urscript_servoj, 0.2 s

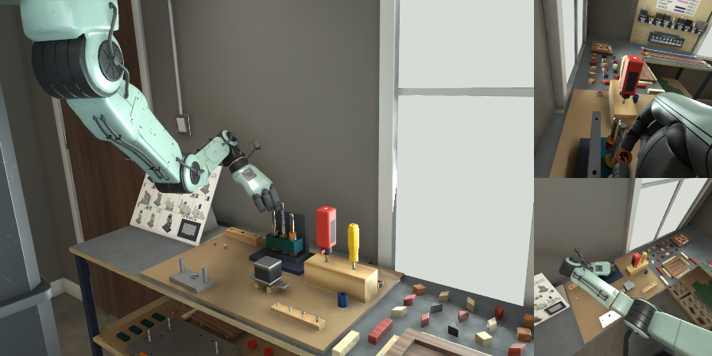R joints -32 43 54 -41 -111 138, 693 197 177, 37 -10 -92, -31 -95 -2, 7, tips 22 37 129, 24 72 131, 8 53 81, -13 50 72. Torso joints 734. Base. Camera -233 -786 641, 66 71 -26, 72 -69 -6
servoj([-0.5571, 0.7522, 0.9480, -0.7069, -1.9302, 2.4039])
rq_move(240)
set_thumb([0.022, 0.037, 0.129])
set_index([0.024, 0.072, 0.131])
set_middle([0.008, 0.053, 0.081])
set_ring([-0.013, 0.050, 0.072])
set_torso([0.734])
set_base([0.000, 0.000, 0.0000])

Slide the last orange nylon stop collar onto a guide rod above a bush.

servoj([-0.5555, 0.7511, 0.9430, -0.7052, -1.9238, 2.4073])
rq_move(247)
set_thumb([0.022, 0.039, 0.128])
set_index([0.025, 0.069, 0.129])
set_middle([0.008, 0.053, 0.082])
